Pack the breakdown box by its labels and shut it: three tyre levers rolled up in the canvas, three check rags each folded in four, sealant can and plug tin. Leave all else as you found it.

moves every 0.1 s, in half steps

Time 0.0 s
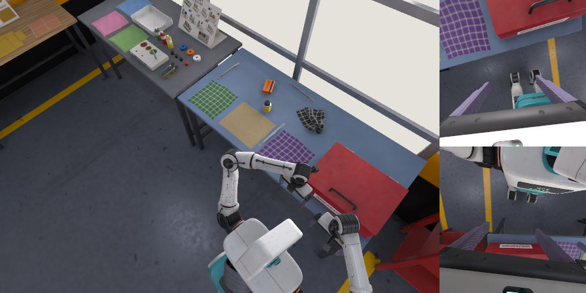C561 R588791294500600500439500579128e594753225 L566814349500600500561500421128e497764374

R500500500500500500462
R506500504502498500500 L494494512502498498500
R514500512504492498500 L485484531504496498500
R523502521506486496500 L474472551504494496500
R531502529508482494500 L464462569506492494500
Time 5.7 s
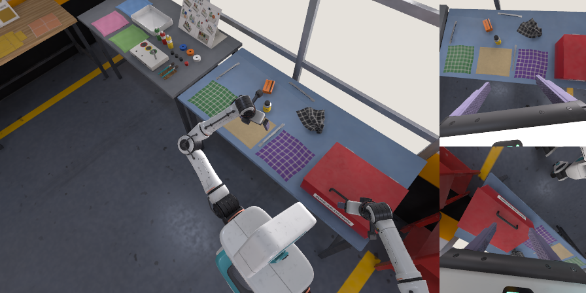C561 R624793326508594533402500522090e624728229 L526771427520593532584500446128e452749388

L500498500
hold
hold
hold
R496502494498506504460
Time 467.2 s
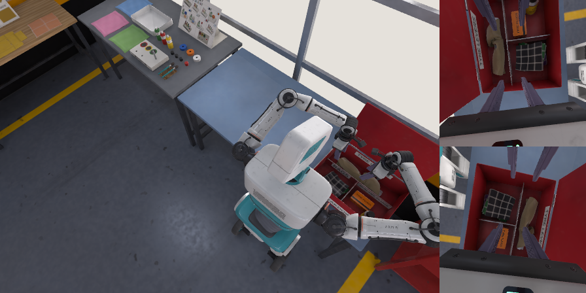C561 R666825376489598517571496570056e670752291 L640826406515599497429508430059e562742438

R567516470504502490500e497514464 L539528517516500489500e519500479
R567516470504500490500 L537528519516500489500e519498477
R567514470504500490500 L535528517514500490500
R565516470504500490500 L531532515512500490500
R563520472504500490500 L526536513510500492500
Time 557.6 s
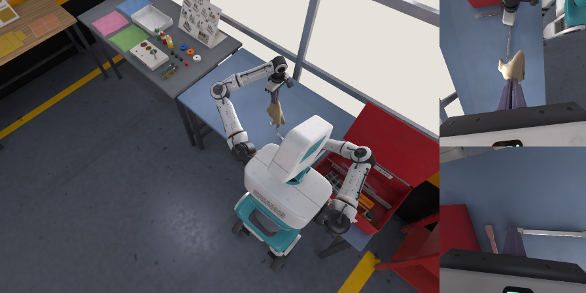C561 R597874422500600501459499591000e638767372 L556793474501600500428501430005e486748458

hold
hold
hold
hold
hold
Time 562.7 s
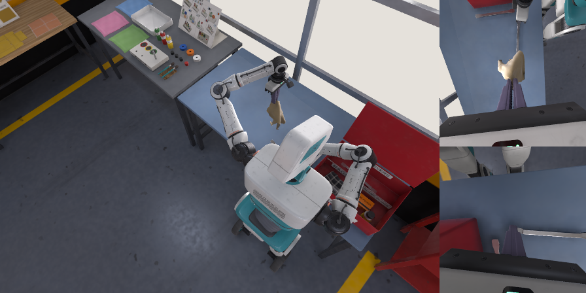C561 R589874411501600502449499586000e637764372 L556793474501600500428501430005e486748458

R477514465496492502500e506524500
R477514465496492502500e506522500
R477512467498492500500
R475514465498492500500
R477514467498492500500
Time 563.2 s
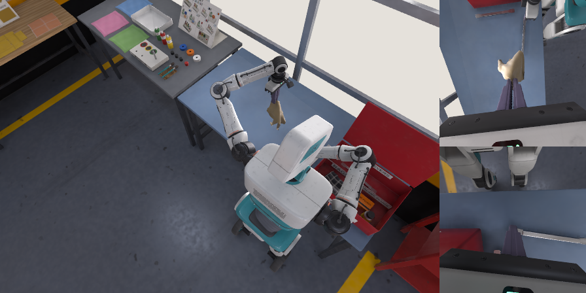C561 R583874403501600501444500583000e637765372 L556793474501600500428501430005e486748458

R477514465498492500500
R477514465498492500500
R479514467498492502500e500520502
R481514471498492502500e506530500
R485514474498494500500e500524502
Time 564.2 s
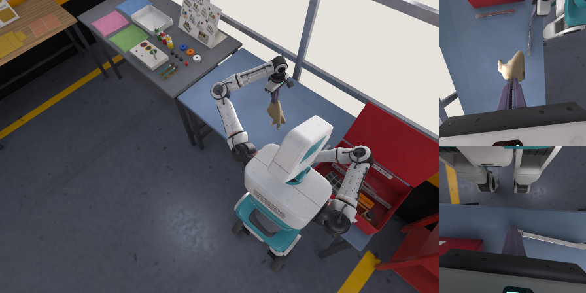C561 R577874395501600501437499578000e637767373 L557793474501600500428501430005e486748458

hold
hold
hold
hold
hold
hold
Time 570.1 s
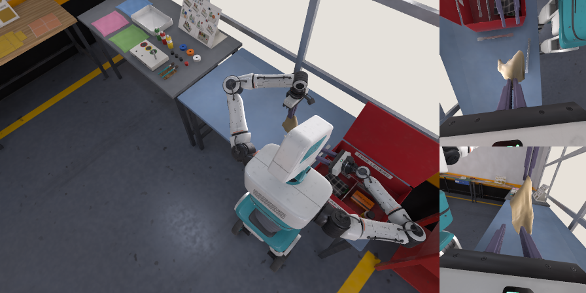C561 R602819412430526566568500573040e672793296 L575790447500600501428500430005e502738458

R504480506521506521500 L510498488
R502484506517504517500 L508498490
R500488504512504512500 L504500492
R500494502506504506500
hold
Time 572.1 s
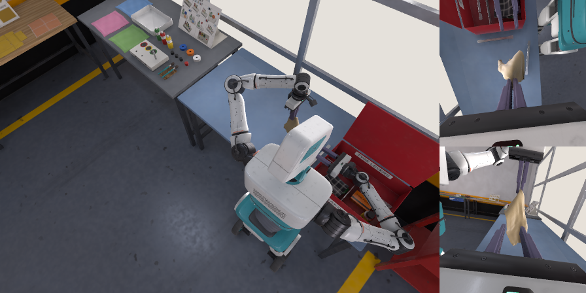C561 R603815413431507572572499569040e668805292 L576790444500600500428500430005e504737457

L502500500500482500500e500490494
L502500498498474500500
L502500498498468500500
L502498498500466500500
L502498498500466500500
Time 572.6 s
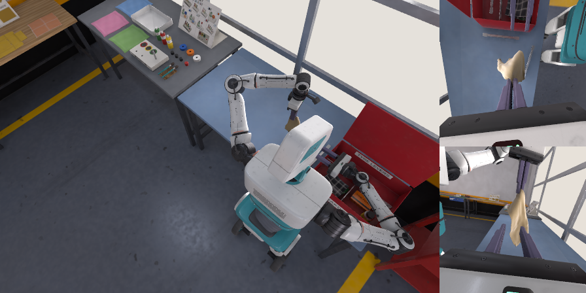C561 R603815413431507572572499569040e668805292 L577790444500600500445500416005e504735456

L502500498500468500500
L502500498500468500500e498488494
L502500498500466500500
L502500498500466500500
L500500498500466500500
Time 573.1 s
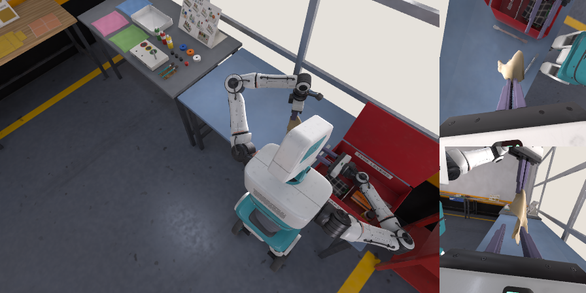C561 R603815413431507572572499569040e667805292 L578790443500600500477500403005e504733455

L502500498500466500500
L502500498500466500500
L502500498500466500500
L502500498500468500500e500488490
L502500498500468500500
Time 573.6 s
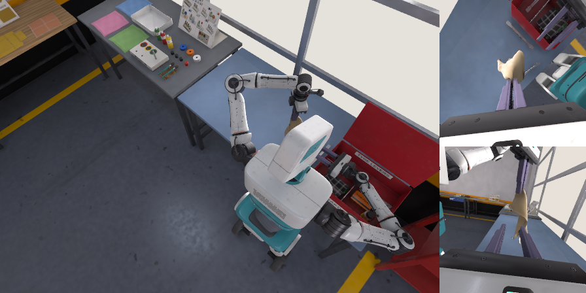C561 R603815413431507572572499569040e667805292 L578790443500600500510500400005e504731454

L502498498500466500500
L502498498500466500500
L502500498500466500500
L502500498500466500500
L502500498500468500500
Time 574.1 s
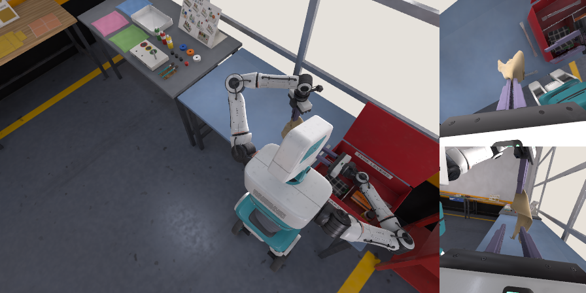C561 R603815413431507572572499569040e668805292 L579790442500600500541500409005e505729452

L502500498500468498500e498488492
L502500498500466498500
L502500498500466500500
L502500498500470500500
L502500500500472500500
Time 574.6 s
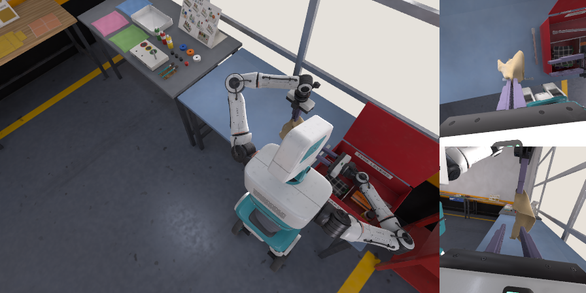C561 R603815413431507572572499569040e667805292 L579790442500600500567500426005e504727451

L500500500500478500500
L500500500500484500500
L500500500500492500500
hold
hold
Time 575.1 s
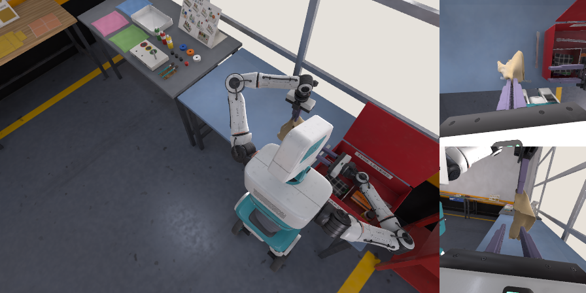C561 R603815413431507572572499569040e667805292 L579790442500600500576500435005e505726450

hold
R500502500 L502494498500508500500
R500504502 L502488498500516500500e502494496
R498508504 L502482498500524500500e502494496
R498510504498500498500 L502478498500532500500e504498498
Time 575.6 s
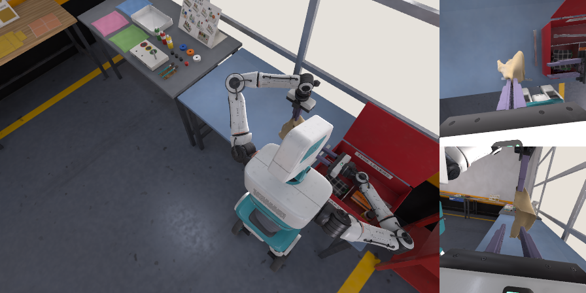C561 R603816413431507572572499570040e667805292 L580788441500600500568500427005e505725450

R498510502 L502476498500534500500
R498508502498500498500 L502476498500534500500
R498510504 L502476498500534500500
R498510504498500498500 L502476498500536500500
R498510502 L502476498500536502500
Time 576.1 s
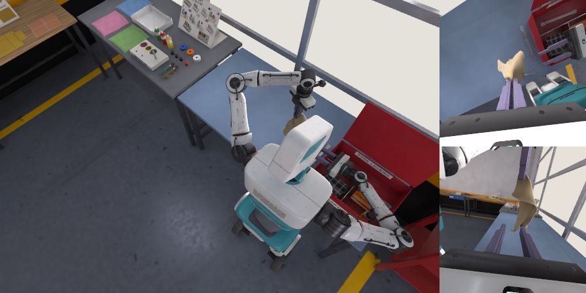C561 R602819414431510572572499570040e668805293 L580781441500600500540500408005e506726450

R498508502498500498500 L502476498500534500500
R498510504 L502476498500534500500e504496496
R498510504498500498500e504494508 L502476500500534500500e506494496
R498510504e504492508 L502476498500534500500
R498510504498500498500e502496506 L502476498500534500500
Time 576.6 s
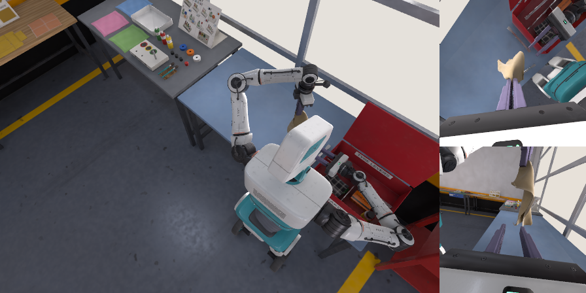C561 R602821415431512571572499570040e668804295 L581775440500600500511500401005e508725450

R496510502 L502478498500536500500
R498508502498500498500 L502478498500536500500
R498510504 L502476498500534500500
R498510504498500498500 L502476498502534500500
R498510502 L502476498502534500500
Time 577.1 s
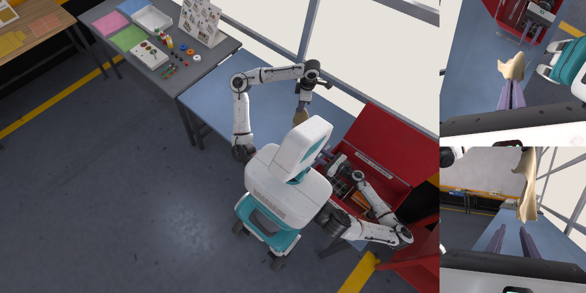C561 R601824416431514571572500570040e668805297 L581768440500600500475500403005e511725450

R498508504498500498500 L502476498500534500500
R498510504 L502476498500534500500e510494494
R498510504498500498500 L502478498500534500500e508492492
R498510502 L502478498500532500500e506488490
R498506502 L502480498500528500500e504484488
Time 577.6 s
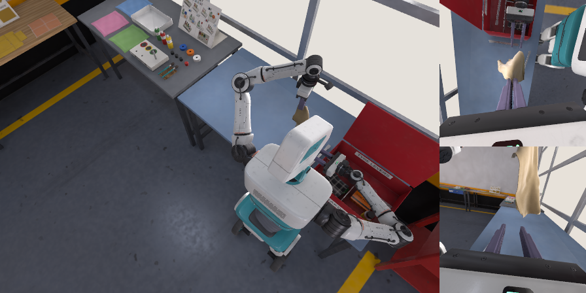C561 R601827417431516571572500570040e669805298 L582762439500600500445500416005e513724448

R498506502500500498500 L502484498500522500500e502488490
R500506502 L502488498500516500500
L500494500500510500500
R500500500498500500500
hold
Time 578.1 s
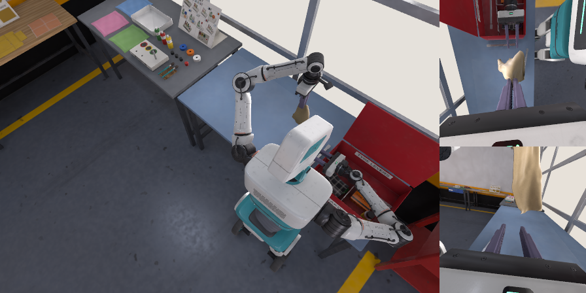C561 R600828417431517571572500570040e669805299 L582759439500600500435500424005e514722447

hold
hold
hold
hold
hold
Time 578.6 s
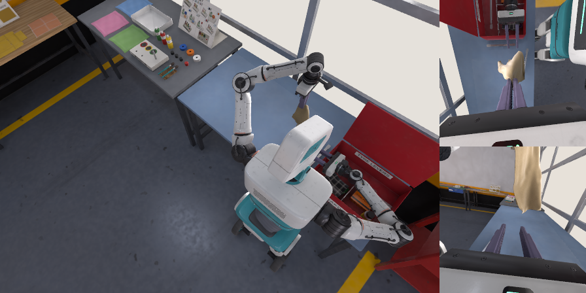C561 R600828417431518571572500570040e669804299 L582759439500600500435500424005e514722447

hold
hold
hold
hold
hold
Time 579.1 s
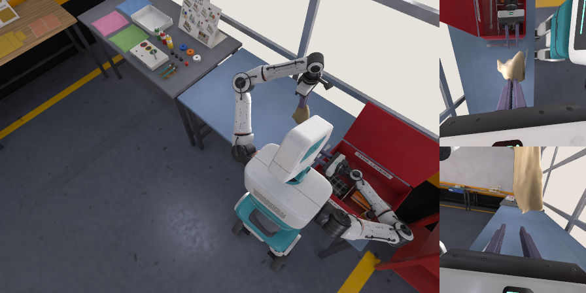C561 R600828417431518571572500570040e669804299 L582759439500600500435500424005e514722447

hold
hold
hold
hold
hold
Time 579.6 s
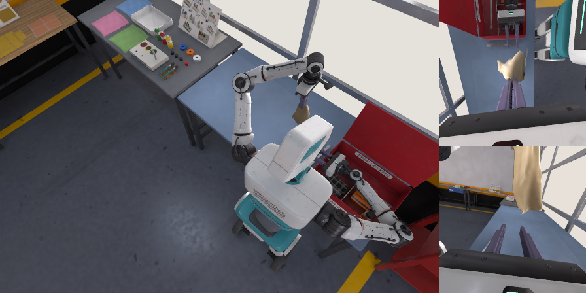C561 R600828417431518571572500570040e669804299 L582759439500600500435500424005e514722447

hold
hold
hold
hold
hold
hold
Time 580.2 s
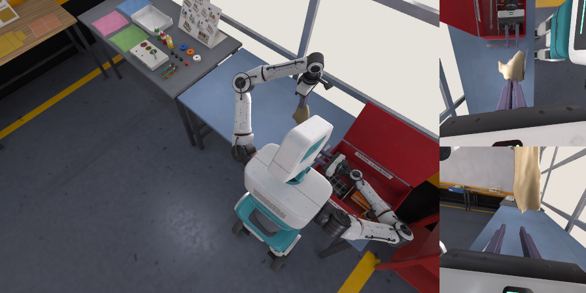C561 R600828417431518571572500570040e669804299 L582759439500600500435500424005e514722447

R496494508502506500506
R493486516502512500500
R489480522502518502500
R489474528502522502500
R487472530502524502500
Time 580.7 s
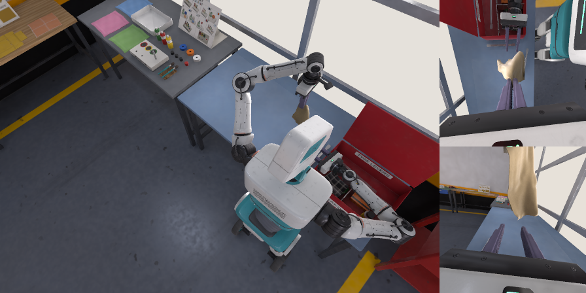C561 R598823423443515580581499558046e670801302 L582759439500600500435500424005e514722447

R487472532502522502500
R487474532502522502500
R487480532500520500500
R485490533500512500500
R483500535
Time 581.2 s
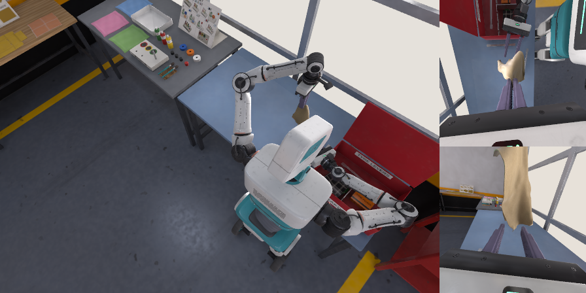C561 R594818432456514589589500545046e673790317 L582759439500600500435500424005e514722447

R485504535500502500500
R487504530
R487504524
R491502518
R496500510
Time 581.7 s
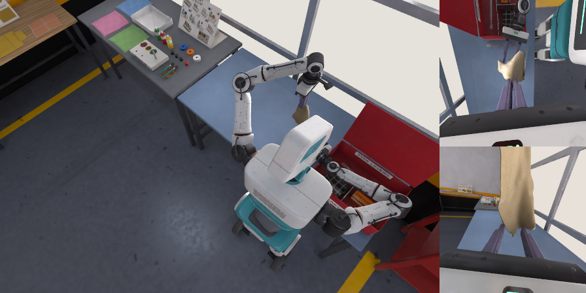C561 R591819439456514589590500544046e671791326 L582759439500600500435500424005e514722447

R498500502
hold
hold
hold
hold
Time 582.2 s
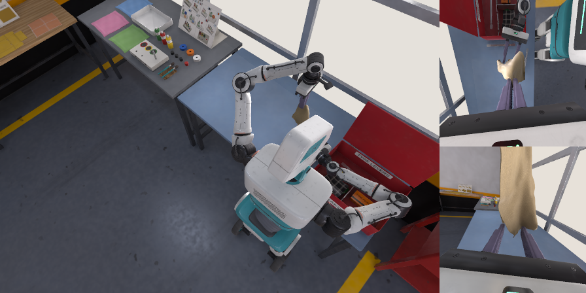C561 R591819439456514589590500544046e670791327 L582759439500600500435500424005e514722447

hold
hold
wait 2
R500500500500500500490
R500500500500500500460
R500500500500500500460
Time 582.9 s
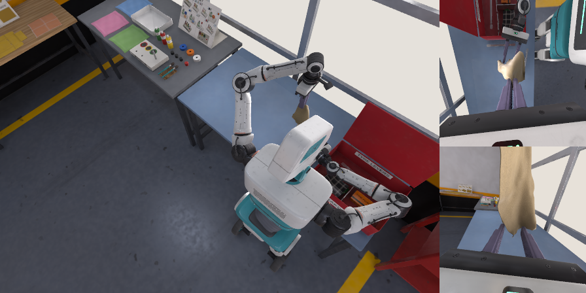C561 R591819439456514589590500544041e670791327 L582759439500600500435500424005e514722447

R500500500500500500460
hold
hold
hold
hold
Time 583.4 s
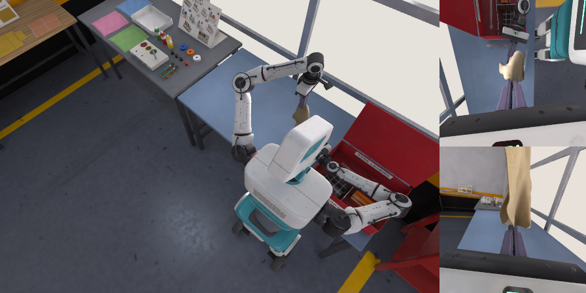C561 R591819439456514589590500544002e670791327 L582759439500600500435500424005e514722447

hold
hold
hold
hold
hold
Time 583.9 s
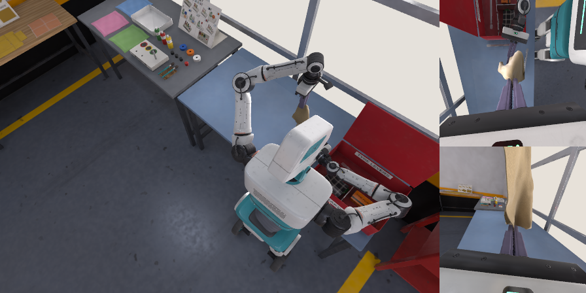C561 R591819439456514589590500544002e670791327 L582759439500600500435500424005e514722447

hold
hold
hold
hold
hold
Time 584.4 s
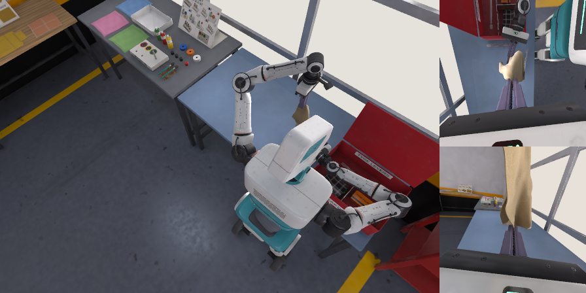C561 R591819439456514589590500544002e670791327 L582759439500600500435500424005e514722447

hold
hold
hold
hold
hold
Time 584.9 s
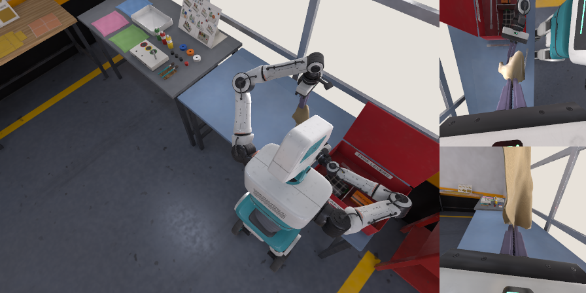C561 R591819439456514589590500544002e670791327 L582759439500600500435500424005e514722447

hold
hold
hold
hold
hold
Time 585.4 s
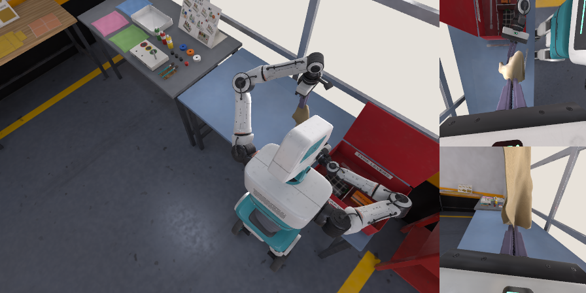C561 R591819439456514589590500544002e670791327 L582759439500600500435500424005e514722447

hold
hold
hold
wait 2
R508492494496498498500 L494506510496502496500
R514482488490494494500 L487514522492504492500
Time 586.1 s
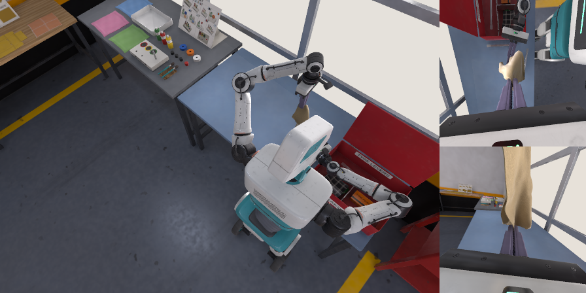C561 R591818439456515589590500544002e671789326 L582759440501600499435500424005e513723448

R517472483484490491500 L477520535488506488500
R521466479480488487500 L471524543485508484500
R523464477480488487500 L469528545485508482500
R525462475480488487500 L471530543485506484500
R525462475480488487500 L475534539483504485500e444548516
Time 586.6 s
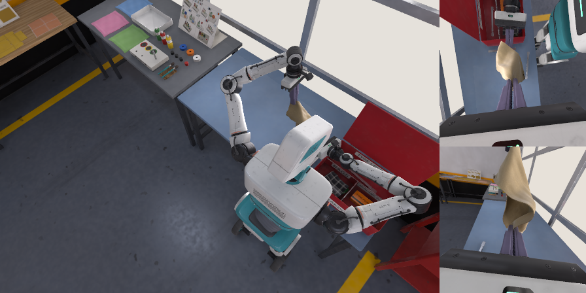C561 R597809433450534579584499554002e672758322 L574766451515598485430500429005e498736456

R525460477478488487500 L479540533483504483500
R521458479480488487500 L483548529483502481500
R519456481479490485500 L487554524483502483500
R517456483479490483500 L489554520483500483500
R516452485481490483500 L491554518483500483500
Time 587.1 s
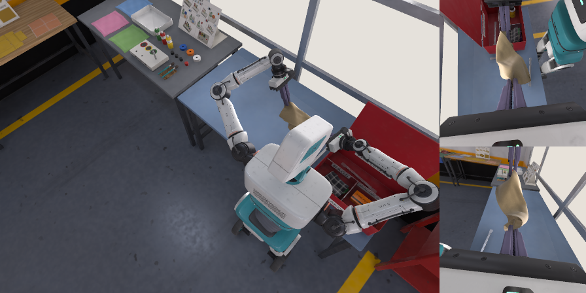C561 R603798427448553567579499561002e660729317 L570778458529591471428500430005e485751459

R514452486481490485500 L492556514481500483500
R514452486481490485500 L498558508481500483500
R512452488481490485500 L508558498483500483500e468536493
R510452492481492483500e460464509 L518556487483500483500e476528495
R506450496481496483500e464474515 L525552481485500484500
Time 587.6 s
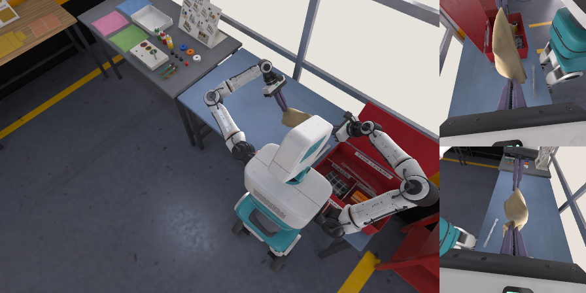C561 R607783423454573550573499569002e647715317 L571796459544577455429500430005e476762458

R502450498481498483500e467480519 L529552477485500484500
R498450502483498485500e471484525 L529552475485500484500
R494450504483498485500e475490531 L527550475486500486500
R494452504485500484500e477494535 L525546477488500486500
R496458506488500486500e471492533 L523542479488500488500
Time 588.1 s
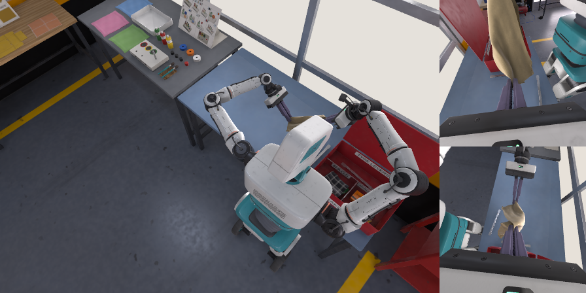C561 R606770424466587536572499570002e639712325 L579810452554564445428500430005e474768458

R498468504490500490500e469490527 L517532483490500490500
R498476502492500492500 L512524488494500492500
R498486500 L506514494
hold
L500502500
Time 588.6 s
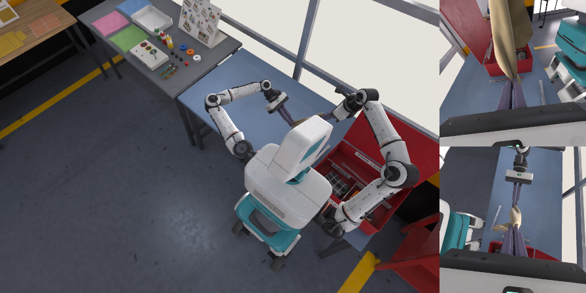C561 R606764424471591530572500569002e633710329 L582815450557557442429500430005e475771458

hold
hold
R500498500 L498502500500500500535
hold
hold
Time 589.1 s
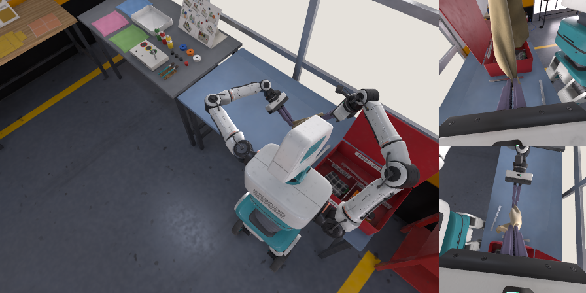C561 R606764424471591531572500569002e633710329 L582815450557557442429500430005e475771458

hold
hold
hold
hold
hold
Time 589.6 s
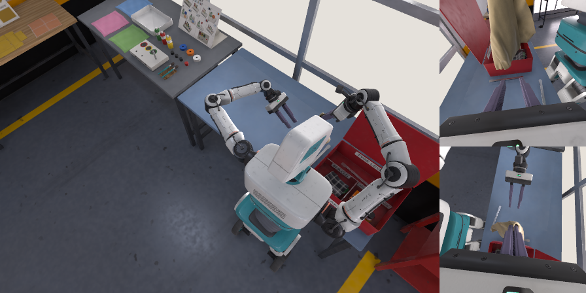C561 R606764424471591531572500569002e634710329 L582815450557558442428500430040e475771458

hold
hold
hold
hold
hold
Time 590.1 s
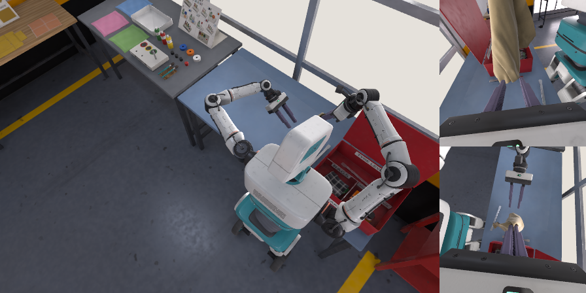C561 R606764424471591531572500569002e634710329 L582815450557558442428500430040e475771458

L500506502494500496500
L498516504490500490500
L494524506485500484500
L492528506481500481500
L492532508479500481500
